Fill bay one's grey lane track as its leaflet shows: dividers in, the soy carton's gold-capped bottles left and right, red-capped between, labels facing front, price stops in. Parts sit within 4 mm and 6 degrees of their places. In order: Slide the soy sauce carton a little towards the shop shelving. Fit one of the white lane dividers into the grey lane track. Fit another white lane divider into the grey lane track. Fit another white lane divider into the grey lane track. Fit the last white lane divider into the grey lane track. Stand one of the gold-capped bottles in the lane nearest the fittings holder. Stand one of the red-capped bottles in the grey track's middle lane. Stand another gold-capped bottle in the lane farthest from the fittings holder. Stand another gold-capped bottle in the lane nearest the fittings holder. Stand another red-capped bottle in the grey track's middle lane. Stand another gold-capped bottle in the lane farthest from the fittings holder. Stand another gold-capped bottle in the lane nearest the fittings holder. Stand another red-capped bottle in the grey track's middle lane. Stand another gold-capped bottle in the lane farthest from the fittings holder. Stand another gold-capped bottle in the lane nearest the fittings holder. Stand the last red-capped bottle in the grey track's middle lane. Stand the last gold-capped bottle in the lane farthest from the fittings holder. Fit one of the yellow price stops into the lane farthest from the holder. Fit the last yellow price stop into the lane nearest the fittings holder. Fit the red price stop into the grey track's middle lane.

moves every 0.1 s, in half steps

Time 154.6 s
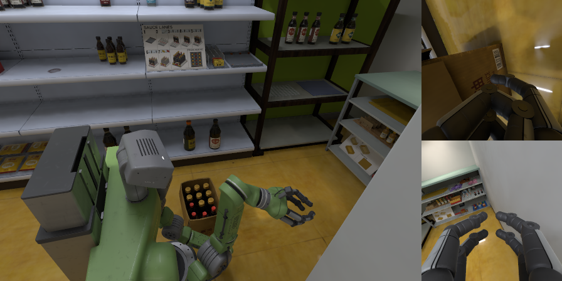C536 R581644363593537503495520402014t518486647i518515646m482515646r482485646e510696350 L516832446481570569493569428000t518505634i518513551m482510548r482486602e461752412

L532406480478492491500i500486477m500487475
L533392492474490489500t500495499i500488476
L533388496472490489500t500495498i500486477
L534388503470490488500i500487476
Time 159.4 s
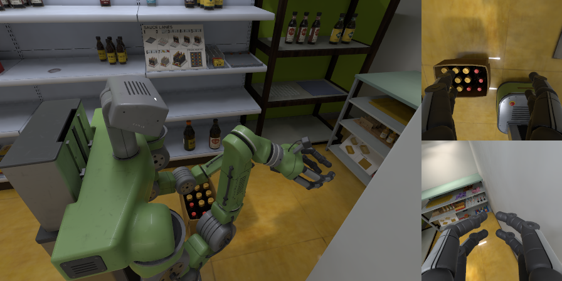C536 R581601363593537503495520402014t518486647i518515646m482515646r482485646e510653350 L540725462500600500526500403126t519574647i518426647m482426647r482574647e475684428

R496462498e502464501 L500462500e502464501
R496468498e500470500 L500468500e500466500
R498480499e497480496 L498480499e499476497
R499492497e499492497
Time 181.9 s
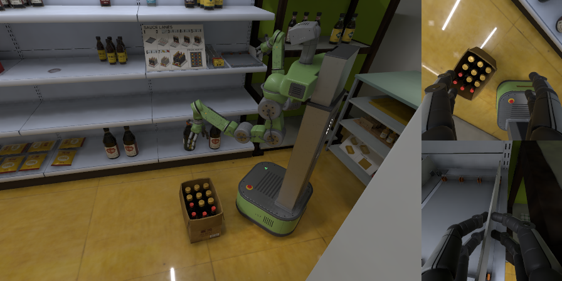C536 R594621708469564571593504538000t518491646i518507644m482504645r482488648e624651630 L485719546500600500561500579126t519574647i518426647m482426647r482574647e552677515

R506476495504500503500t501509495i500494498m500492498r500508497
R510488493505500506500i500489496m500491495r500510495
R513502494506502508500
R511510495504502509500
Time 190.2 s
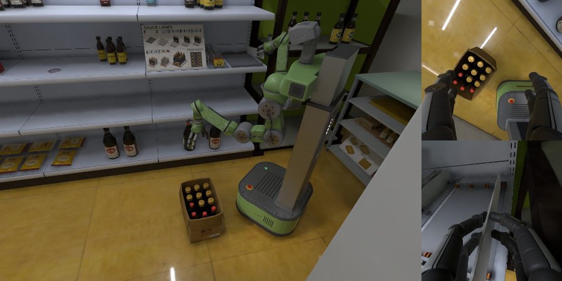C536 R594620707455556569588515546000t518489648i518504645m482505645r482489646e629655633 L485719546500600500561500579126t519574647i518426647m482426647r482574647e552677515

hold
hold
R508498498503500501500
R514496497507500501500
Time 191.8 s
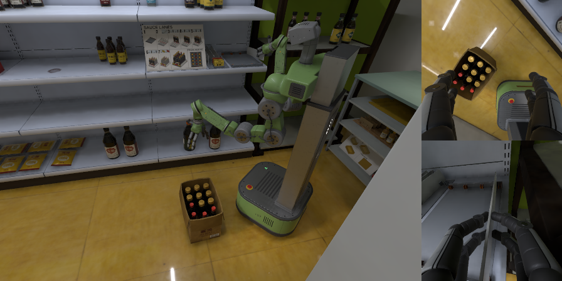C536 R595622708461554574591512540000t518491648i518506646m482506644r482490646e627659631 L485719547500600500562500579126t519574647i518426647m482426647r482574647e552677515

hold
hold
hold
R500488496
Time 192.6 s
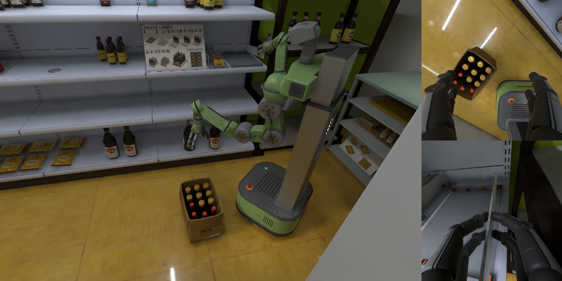C536 R595618707460554574591512540000t518491648i518506646m482506644r482490646e626655632 L485719546500600500561500579126t519574647i518426647m482426647r482574647e552677515

R501496488507508496500
R500506487507510496500
R499508489507508496500
R501504493
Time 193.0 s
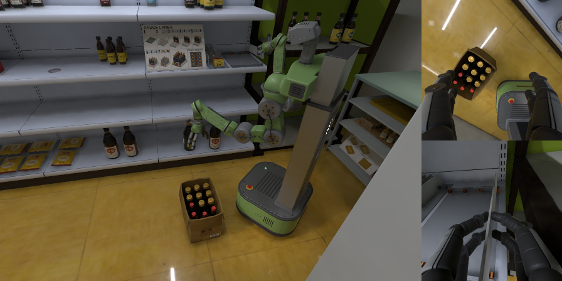C536 R595618705467551579594507535000t518491648i518506646m482506644r482490646e624658629 L485719546500600500561500579126t519574647i518426647m482426647r482574647e552677515

R503500496502502499500
hold
hold
hold
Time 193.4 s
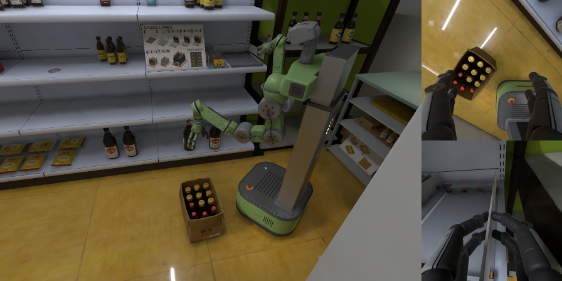C536 R595619705468551580594506534000t518491648i518506646m482506645r482490646e624658628 L485719546500600500561500579126t519574647i518426647m482426647r482574647e552677515

R503502501497500499500
R504508504493500499500
R505514506493500499500
R503516505495500498500
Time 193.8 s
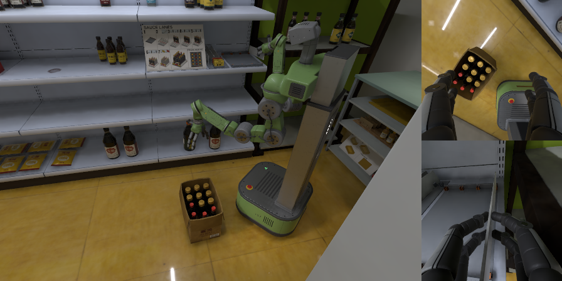C536 R595621706468554578594507533000t518491648i518506646m482506645r482490646e624657629 L485719546500600500561500579126t519574647i518426647m482426647r482574647e552677515

R496512504497502499500
R493504504
R496500502500502500500
R500498500
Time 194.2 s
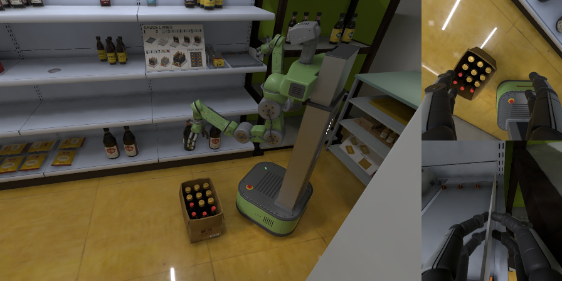C536 R594623707470556577594507532000t518491647i518506646m482506645r482490646e623658629 L485719546500600500561500579126t519574647i518426647m482426647r482574647e552677515

hold
hold
hold
R501502497503500501500
R500506496504500500500
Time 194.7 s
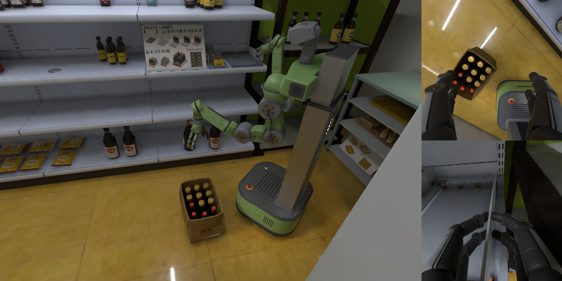C536 R594623707470555578594507532000t518491647i518506646m482506645r482490646e623658629 L485719546500600500561500579126t519574647i518426647m482426647r482574647e552677515

R502512495507500501500
R502514495507500501500
R502512495507500501500
R500508496
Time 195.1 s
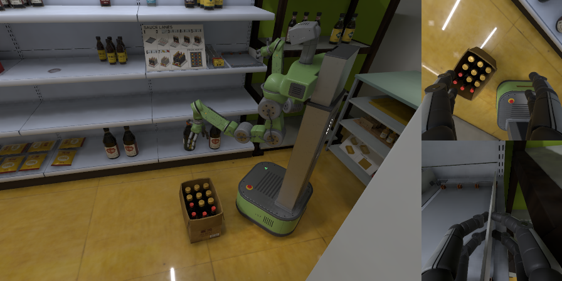C536 R594626707469551581594506532000t518491647i518506646m482506645r482490646e624663626 L485719546500600500561500579126t519574647i518426647m482426647r482574647e552677515

R501504497503500501500
hold
hold
Rt500491500i500508502m500508502r500492500
Rt500484499i500513502m500513502r500491499
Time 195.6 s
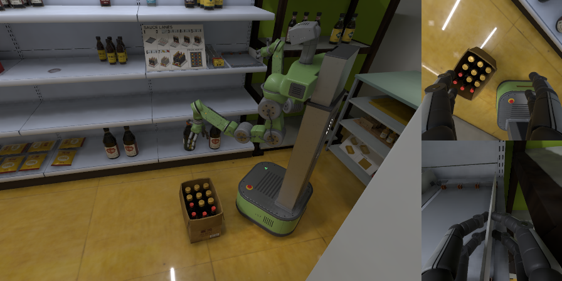C536 R594626706469550581594506532000t518490647i518506646m482506645r482489646e624665626 L485719546500600500561500579126t519574647i518426647m482426647r482574647e552677515

Rt500485498
Rt500491500m500507501r500494500
Rt500503500i500499499m500499500r500499501
Rt500507501i500496499m500496500r500501501
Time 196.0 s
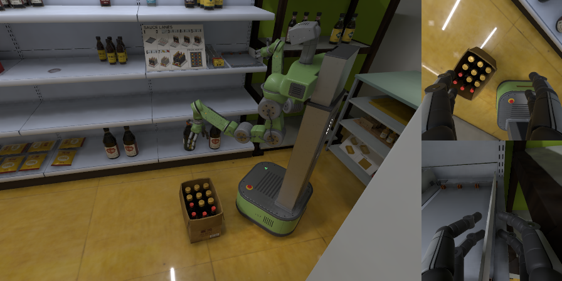C536 R594626707469550581594506532025t518476647i518517648m482517647r482481645e624665626 L485719546500600500561500579126t519574647i518426647m482426647r482574647e552677515

Rt500507500r500503501
hold
hold
Rt500501500i500499500m500499500
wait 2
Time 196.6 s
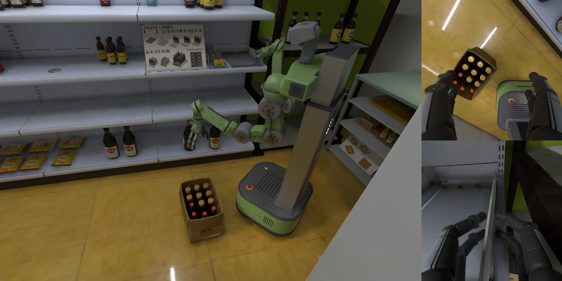C536 R594626707469550581594506532014t518484647i518513647m482513646r482484646e624665626 L485719546500600500561500579126t519574647i518426647m482426647r482574647e552677515

R500490500
R500476500
R501456497
R500440496
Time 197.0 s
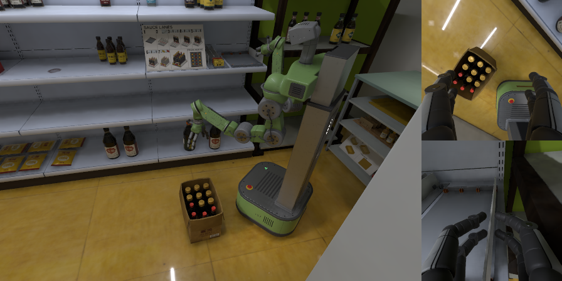C536 R594621707469550581594506532013t518484647i518513647m482513646r482484646e623661628 L485719546500600500561500579126t519574647i518426647m482426647r482574647e552677515

R489436496
R473444496498498501500
R443466493498496501500
R413490492499496503500
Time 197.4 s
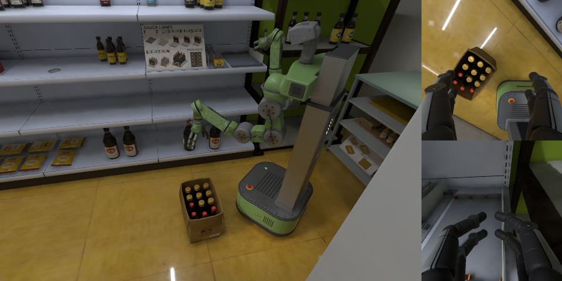C536 R585610706468551580594507534013t518484647i518513647m482513646r482484646e619650630 L485719546500600500561500579126t519574647i518426647m482426647r482574647e552677515

R397500491497496504500
R394502490497494504500
R396502489497494504500
R399502490497494504500
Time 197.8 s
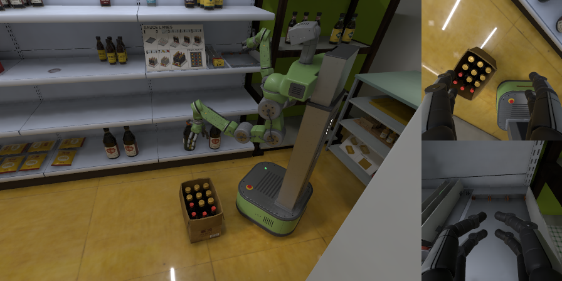C536 R563611704464553577592510537013t518484647i518513647m482513646r482484646e606648629 L485719546500600500561500579126t519574647i518426647m482426647r482574647e552677515

R399502490497494504500
R397504491497494504500
R397504491497494504500
R397502491497494504500
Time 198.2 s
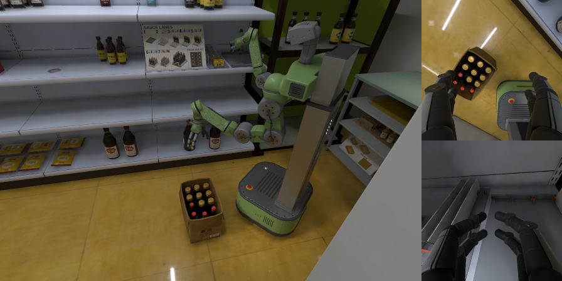C536 R540612703460554574591512540013t518484647i518513647m482513646r482484646e595644627 L485719546500600500561500579126t519574647i518426647m482426647r482574647e552677515

R397502491497494504500
R399502490497494504500
R413502492498494505500
R429500493500494504500
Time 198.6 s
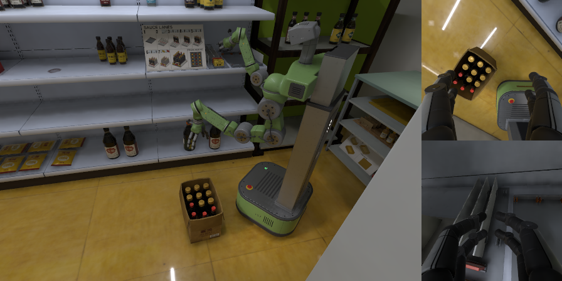C536 R520613701457555571589515543013t518484647i518513647m482513646r482484646e585638626 L485719546500600500561500579126t519574647i518426647m482426647r482574647e552677515

R453500495
R471500496499498503500
R488498499
hold
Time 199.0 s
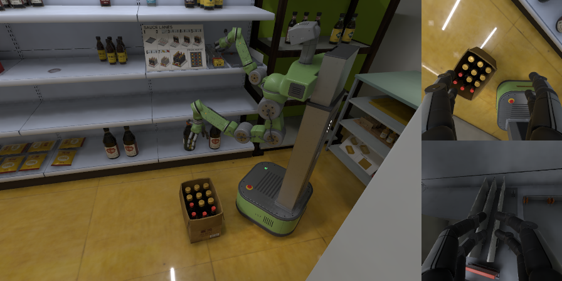C536 R514613701455556570589516544013t518484647i518513647m482513646r482484646e582636625 L485719546500600500561500579126t519574647i518426647m482426647r482574647e552677515

hold
hold
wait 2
R503500501
hold
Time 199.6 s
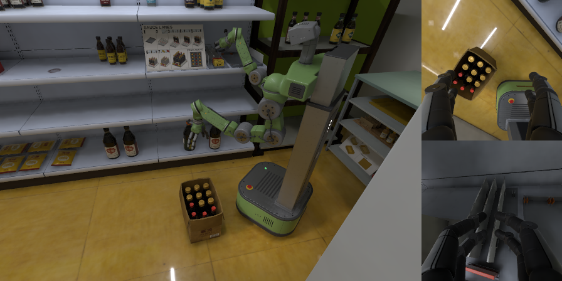C536 R514613701455555570588516544013t518484647i518513647m482513646r482484646e582636625 L485719546500600500561500579126t519574647i518426647m482426647r482574647e552677515

R503500501
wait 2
R504508503
R501520506502498499500
R500534513
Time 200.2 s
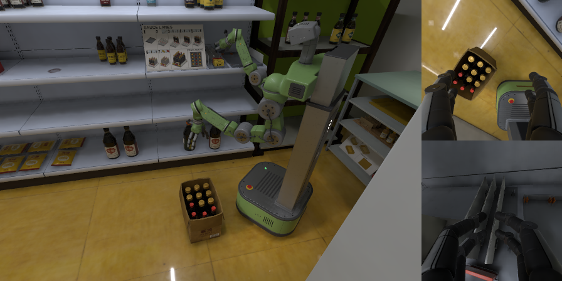C536 R514616702455555570588516545013t518484647i518513647m482513646r482484646e582638626 L485719546500600500561500579126t519574647i518426647m482426647r482574647e552677515

R500542518
R499546521
R496544520
R496536515
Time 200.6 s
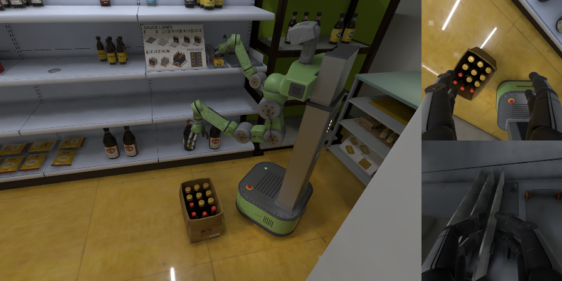C536 R513625706455555570588515545013t518484647i518513647m482513646r482484646e584644627 L485719546500600500561500579126t519574647i518426647m482426647r482574647e552677515

R498526510
R502512504
hold
R502498499
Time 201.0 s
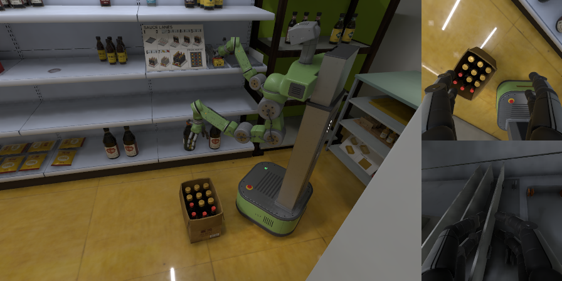C536 R513629708455555570588515545013t518484647i518513647m482513646r482484646e584647627 L485719546500600500561500579126t519574647i518426647m482426647r482574647e552677515

hold
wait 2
Rt500507500i500488495m500488495r500506500
hold
hold
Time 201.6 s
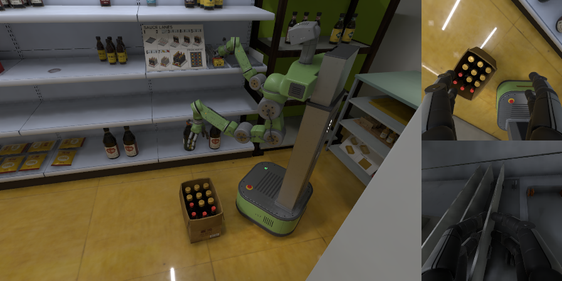C536 R512629708455555570588515545002t518489647i518506644m482505643r482487647e584647627 L485719546500600500561500579126t519574647i518426647m482426647r482574647e552677515

Ri500492496m500495498r500505500
Rt500503499i500487494m500493497r500508499
Rt500504498i500484491m500490496r500511498
Rt500506498i500483490m500488495r500513497
Rt500507497i500483490m500486493r500515495
Rt500508497i500483490m500485492r500516493
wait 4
R501498497
hold
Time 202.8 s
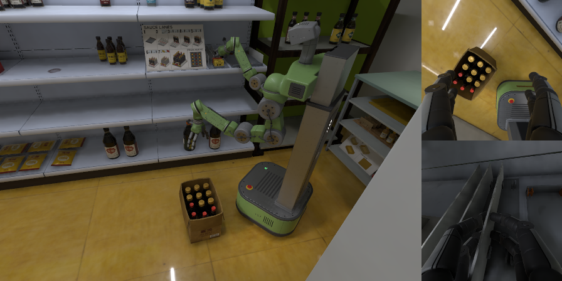C536 R513629708455555570588515544000t518489647i518504643m482502643r482489648e584646627 L485719546500600500561500579126t519574647i518426647m482426647r482574647e552677515

hold
R501492497
R501484497503500501500
R501472497508500503500
R501466497508500503500
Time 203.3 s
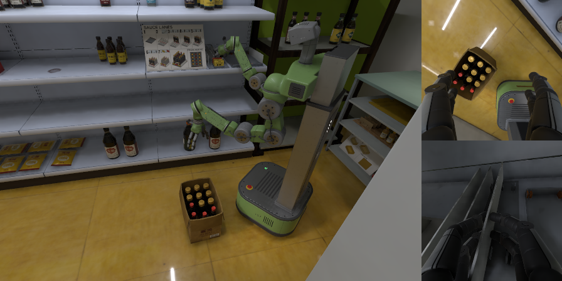C536 R512626708455554572589515544000t518489647i518503643m482502643r482489648e584645627 L485719546500600500561500579126t519574647i518426647m482426647r482574647e552677515

R501470497508498503500
R504480498t500503499i500496498m500497498r500503497
R504490498503500501500t500505498i500495497m500496497
Rt500507497i500493496m500495496
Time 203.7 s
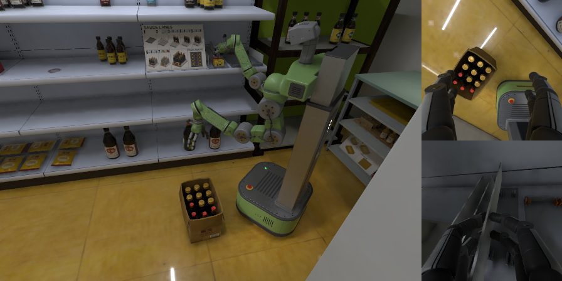C536 R512622707454551573588514545000t518488648i518504643m482503643r482487648e583644627 L485719546500600500561500579126t519574647i518426647m482426647r482574647e552677515

Rt500509495i500490494m500493494r500507495
Rt500510495i500488493m500492495r500510495
Rt501511494i500485491m500491494r500513494
hold
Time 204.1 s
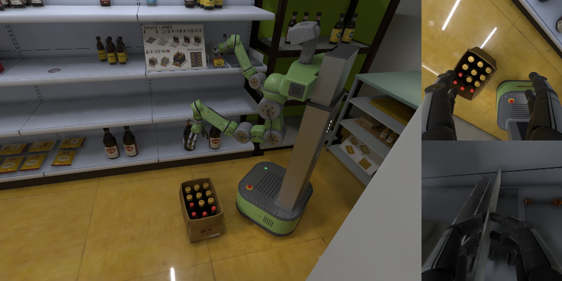C536 R512622707455551573588514545000t518489647i518503642m482502641r482487646e583644627 L485719546500600500561500579126t519574647i518426647m482426647r482574647e552677515

hold
R502498499t499502500i500497499m500498501r500504501
R504498500t499503501i500495499m500497503r500506502
R513498503t498505501i500493498m500495502r500509501
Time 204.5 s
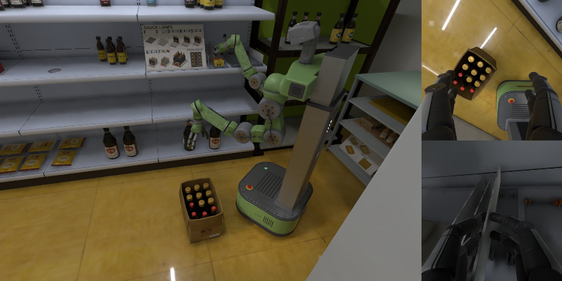C536 R513622707455551573588514545000t518488647i518504643m482503643r482487648e583644627 L485719546500600500561500579126t519574647i518426647m482426647r482574647e552677515

R526498503500502500500t499508499i500490496m500493500r500512499
R547496505498504501500t500510497i500487494m500491497r500514495
R571496507497506499500t501511494i500485491m500490493r500512494
R588496501
